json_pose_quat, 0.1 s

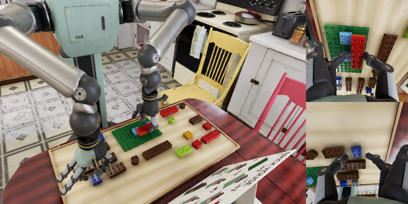R 647 -200 824, 0 0 -100, -1 -100 0, 43, tips 0 -32 145, 23 102 130, 0 30 147, -23 102 130. L 547 70 828, 0 1 -100, 100 2 0, 25, tips 0 23 144, 23 -88 141, 0 -20 145, -23 -85 143. Base. Camera 1050 -279 1411, -65 47 -60, 55 83 7
{"right": {"position": [0.647, -0.200, 0.824], "rotation": [0.002, 1.000, -0.003, -0.001], "gripper": 0.043, "thumb": [0.000, -0.032, 0.145], "index": [0.023, 0.102, 0.130], "middle": [0.000, 0.030, 0.147], "ring": [-0.023, 0.102, 0.130]}, "left": {"position": [0.547, 0.070, 0.828], "rotation": [0.003, -0.700, -0.714, -0.004], "gripper": 0.025, "thumb": [0.000, 0.023, 0.144], "index": [0.023, -0.088, 0.141], "middle": [0.000, -0.020, 0.145], "ring": [-0.023, -0.085, 0.143]}, "base": [0.000, 0.000, 0.000]}

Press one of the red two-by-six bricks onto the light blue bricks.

{"right": {"gripper": 0.044, "index": [0.023, 0.103, 0.129], "middle": [0.000, 0.029, 0.147], "ring": [-0.023, 0.103, 0.129]}, "left": {"rotation": [0.002, -0.700, -0.714, -0.004], "gripper": 0.010, "thumb": [0.000, 0.000, 0.134], "middle": [0.000, 0.014, 0.128]}}
